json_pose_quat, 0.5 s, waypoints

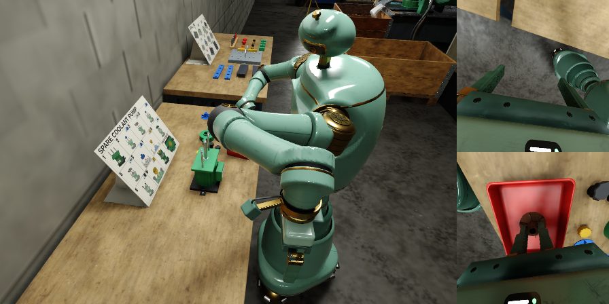R 325 -199 33, 0 0 -100, 100 -6 0, 22. L 205 580 360, 0 0 -100, 0 -100 0, 110. Base. Camera 299 899 853, 7 -78 -63, -99 -10 2
{"right": {"position": [0.325, -0.199, 0.033], "rotation": [0.001, 0.727, 0.686, -0.001], "gripper": 0.022}, "left": {"position": [0.205, 0.580, 0.360], "rotation": [0.001, 1.000, 0.000, 0.000], "gripper": 0.110}, "base": [0.000, 0.000, 0.000]}

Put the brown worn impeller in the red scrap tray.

{"right": {"position": [0.325, -0.199, 0.031], "rotation": [0.001, 0.727, 0.686, 0.000], "gripper": 0.000}}
